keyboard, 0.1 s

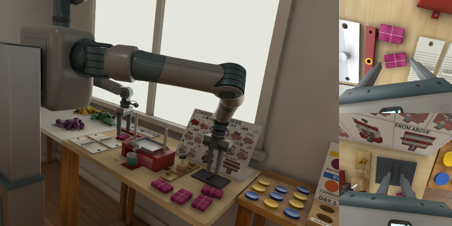R 265 494 1037, 0 100 0, 78 0 -62, 34. L -246 495 1468, 0 100 0, -35 0 -94, 102. Base. Camera 542, 3 22 97, 99 -11 0

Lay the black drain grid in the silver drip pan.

R> f3
